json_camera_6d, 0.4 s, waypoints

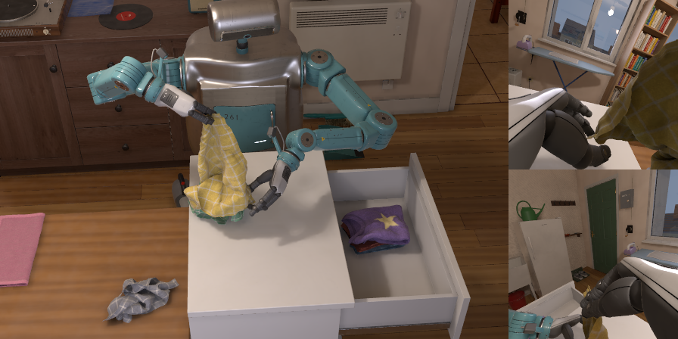R -109 -138 1749, 70 29 66, 50 46 -73, 0, tips 13 42 126, 21 49 125, 4 52 126. L -15 79 1880, -84 52 15, -25 -62 74, 42, tips 15 -26 124, 15 -101 125, 4 -64 125. Base. Camera 1600, -2 -76 -65
{"right": {"position": [-0.109, -0.138, 1.749], "rotation": [0.519, -0.837, -0.176, 0.498, 0.463, -0.733], "gripper": 0.000, "thumb": [0.013, 0.042, 0.126], "index": [0.021, 0.049, 0.125], "middle": [0.004, 0.052, 0.126]}, "left": {"position": [-0.015, 0.079, 1.880], "rotation": [-0.475, -0.586, -0.656, -0.254, -0.623, 0.740], "gripper": 0.042, "thumb": [0.015, -0.026, 0.124], "index": [0.015, -0.101, 0.125], "middle": [0.004, -0.064, 0.125]}, "base": [0.000, 0.000, 0.000]}

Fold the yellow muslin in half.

{"right": {"position": [-0.109, -0.137, 1.750], "rotation": [0.523, -0.833, -0.180, 0.489, 0.466, -0.737], "gripper": 0.000, "thumb": [0.016, 0.053, 0.123], "index": [0.020, 0.042, 0.123], "middle": [0.004, 0.049, 0.124]}, "left": {"position": [-0.015, 0.079, 1.880], "rotation": [-0.475, -0.586, -0.656, -0.254, -0.623, 0.740], "gripper": 0.034, "thumb": [0.015, -0.029, 0.124], "index": [0.017, -0.103, 0.124], "middle": [0.004, -0.056, 0.125]}, "base": [-0.001, 0.000, 0.000]}
